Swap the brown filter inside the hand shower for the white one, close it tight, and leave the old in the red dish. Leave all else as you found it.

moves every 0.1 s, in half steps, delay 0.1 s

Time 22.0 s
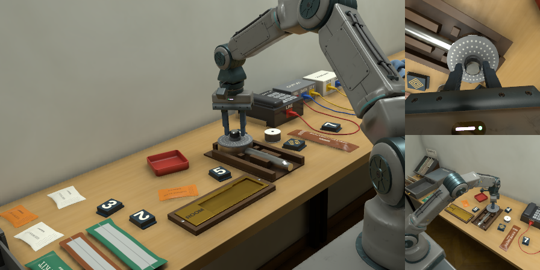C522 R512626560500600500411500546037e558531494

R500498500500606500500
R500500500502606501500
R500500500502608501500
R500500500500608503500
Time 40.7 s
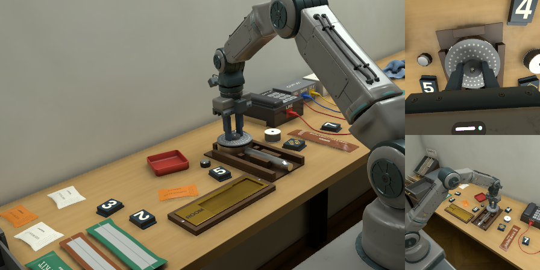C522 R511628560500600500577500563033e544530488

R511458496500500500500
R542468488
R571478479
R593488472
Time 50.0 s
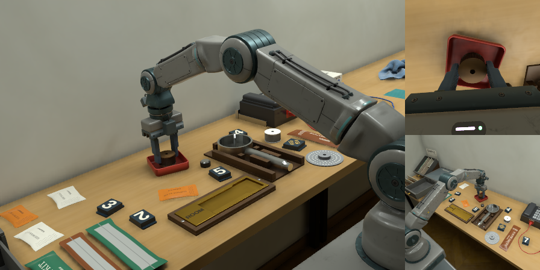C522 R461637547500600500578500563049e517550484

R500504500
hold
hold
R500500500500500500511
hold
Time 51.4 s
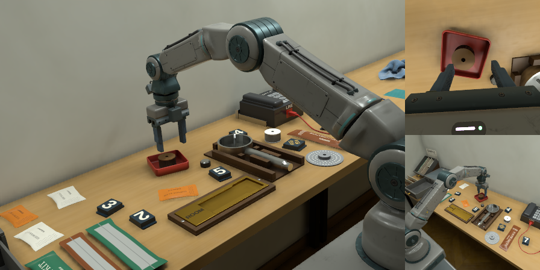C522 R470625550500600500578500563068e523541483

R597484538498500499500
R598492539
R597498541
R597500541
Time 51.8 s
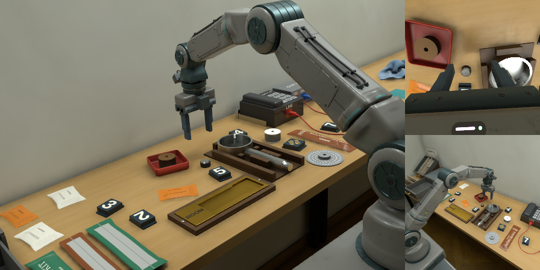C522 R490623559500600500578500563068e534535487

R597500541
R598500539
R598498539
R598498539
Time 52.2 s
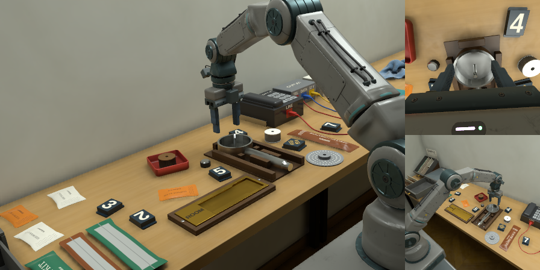C522 R511623567500600500578500563068e544533490

R597500541
R595502539
R594508538
R588514536
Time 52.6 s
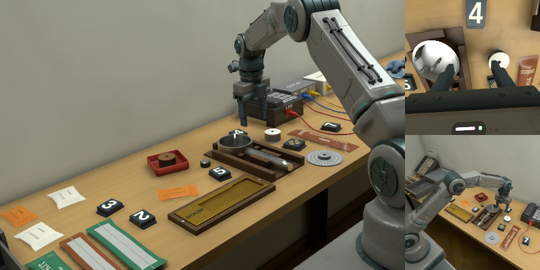C522 R529623575500600500578500563068e551534494

R566522528
R539528515
R516520506
hold
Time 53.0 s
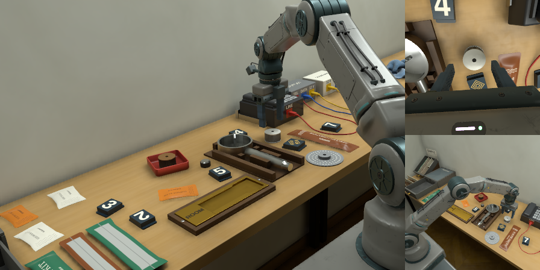C522 R542628579500600500578500563068e558537498

R502500501
hold
R500504500
R499524502
R500546503
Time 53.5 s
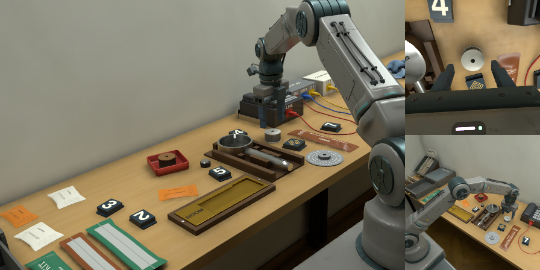C522 R542628580500600500578500563068e558538498

R500548503
R502536501
R500518500
R500506500
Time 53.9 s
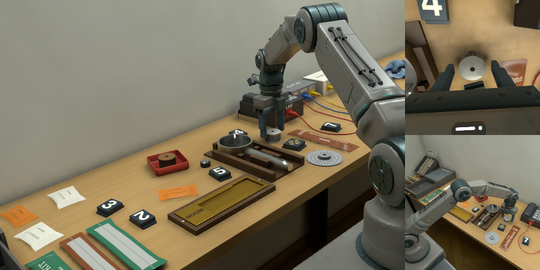C522 R542638580500600500578500563068e558542501

hold
R498500499500500500477
R500500500
hold
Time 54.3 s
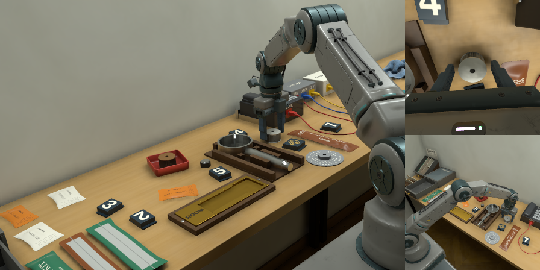C522 R542638580500600500578500563066e558542501

hold
hold
hold
R498476499
R497450497
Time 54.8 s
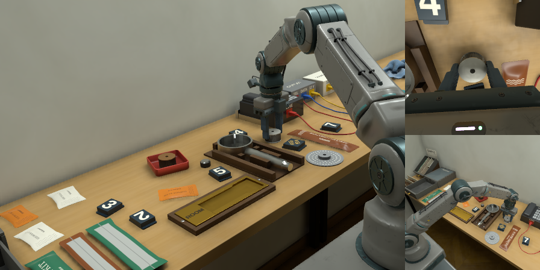C522 R542638580500600500578500563049e558542501

R488426490
R474418481
R452426467
R433444456
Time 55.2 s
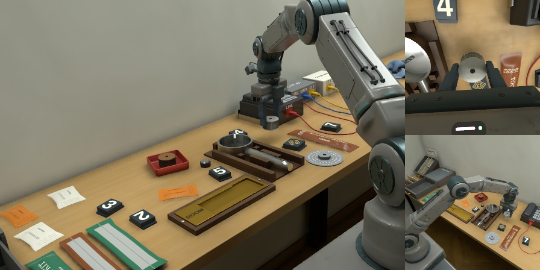C522 R538622577500600500578500563049e556533494

R419468450
R415484446
R418500445
R427508450
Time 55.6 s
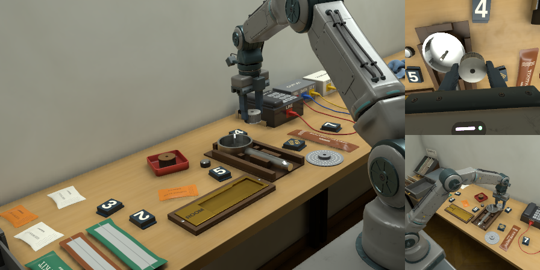C522 R521616567500600500578500563049e549527487

R448518466
R469520481
R488516492
hold
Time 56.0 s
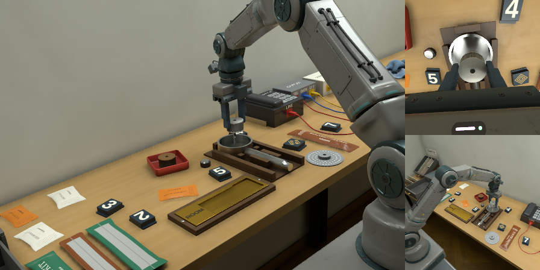C522 R511620560500600500578500563049e545527485

hold
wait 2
R500500500
R500502500
R499504502
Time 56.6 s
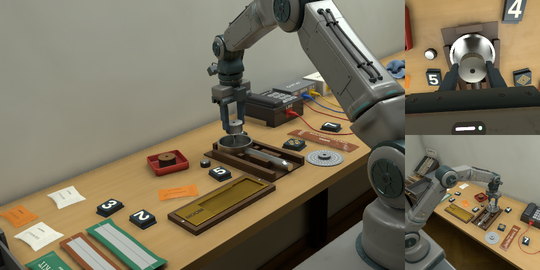C522 R511620560500600500578500563049e545527485

R499506502
R500510500
R500512500
R502512501
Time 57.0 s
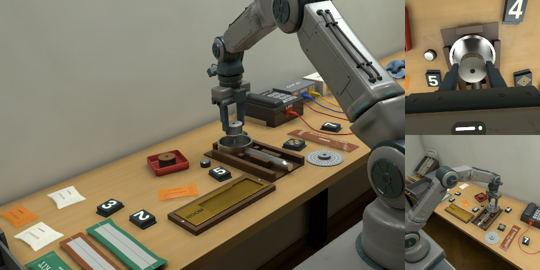C522 R511622560500600500578500563049e545527486

R502510501
R501510498
R500512500
R500512500
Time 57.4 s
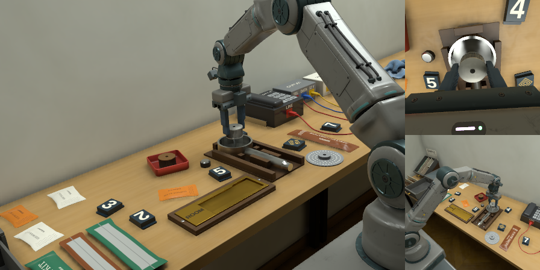C522 R511624560500600500578500563049e544528487

R500510500
R500510500
R500510500
R500512500
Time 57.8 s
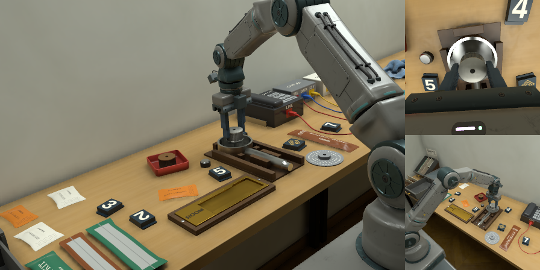C522 R511627560500600500578500563049e544529487

R500510500
R500512500
R500512500
R500512500
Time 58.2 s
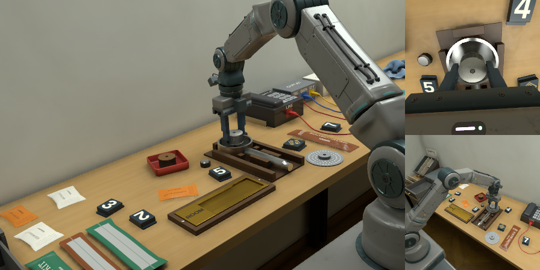C522 R511629560500600500578500563049e544530488

R500510500
R500510500
R500510500
R500512500
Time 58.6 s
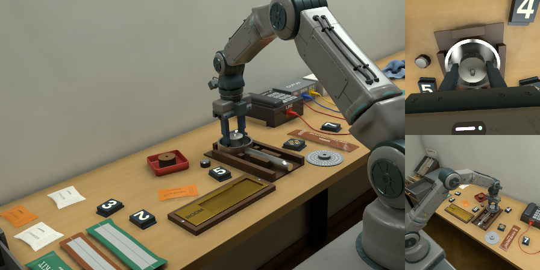C522 R511631560500600500578500563049e543531488

R500512500
R500510500
R500510500
R500510500
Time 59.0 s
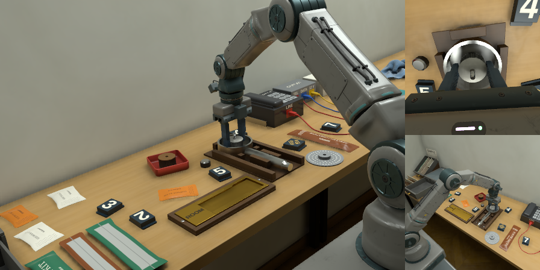C522 R511634560500600500578500563049e543532489

hold
R500504500
hold
hold
R500500500
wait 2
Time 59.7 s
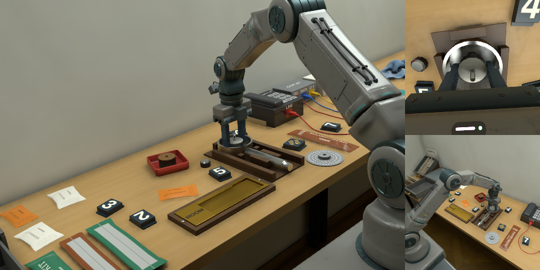C522 R511635560500600500578500563049e543532489

hold
R500500500500500500511
hold
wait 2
R500492500
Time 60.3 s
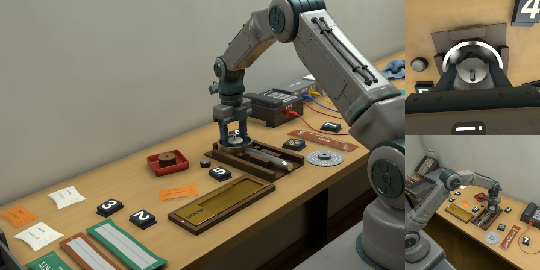C522 R511635560500600500578500563060e543532489

R500470500
R501448498
R503438497
R515446495500500500490
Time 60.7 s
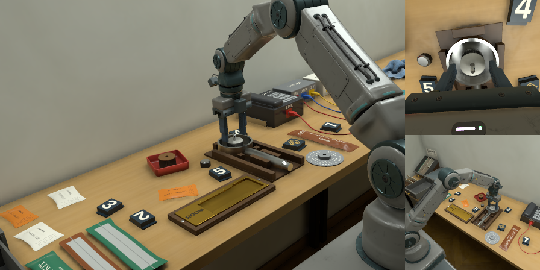C522 R511626560500600500578500563060e544528487

R539462488
R565478479
R587488472
R600496470
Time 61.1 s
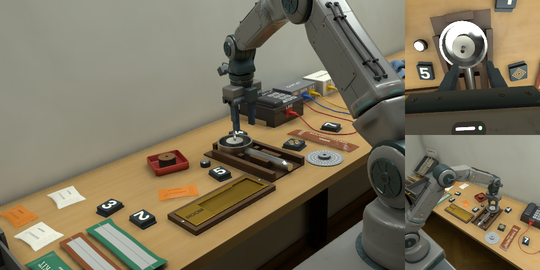C522 R523620556500600500578500563050e551520482

R604498468
R604500468
R602502467
R604506468
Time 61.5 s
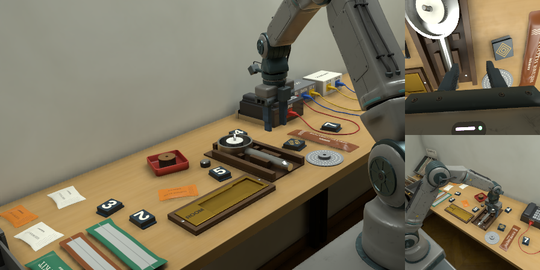C522 R543620550500600500578500563050e559514477

R603510469
R598520468
R590536472
R574548479
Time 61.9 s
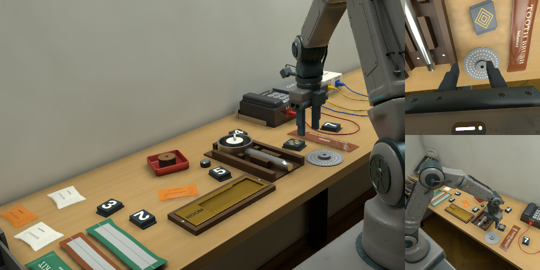C522 R564623543500600500578500563050e569509473

R544552488
R521544494
R507524498
hold
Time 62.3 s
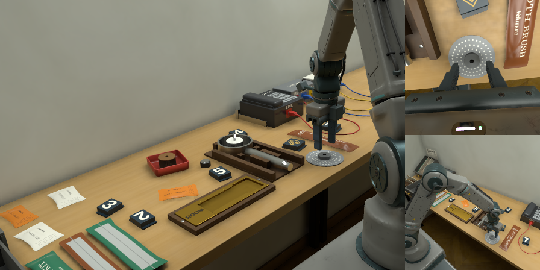C522 R573633541500600500578500563050e573511477

hold
hold
R497520500
R496538499500498500500
R496540499
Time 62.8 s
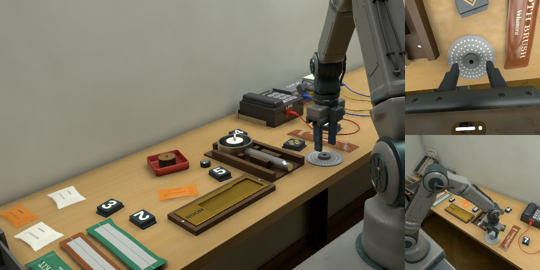C522 R573635541500600500578500563050e573513479

R497528500
R500514500
hold
hold
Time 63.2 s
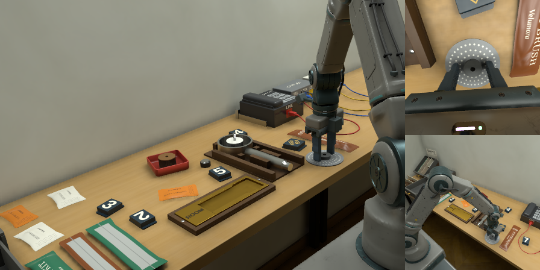C522 R572640541500600500577500564050e573515481

R500498500500500500478
hold
R500500500
hold
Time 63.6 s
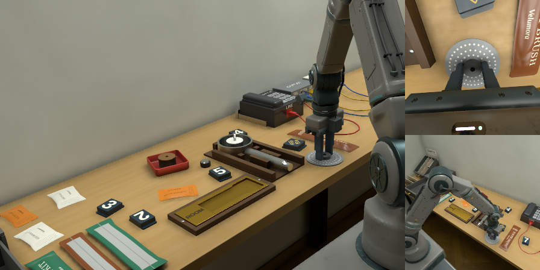C522 R572640541500600500577500564033e573515481

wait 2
R500474500
R494446500
R479424506
R458422512
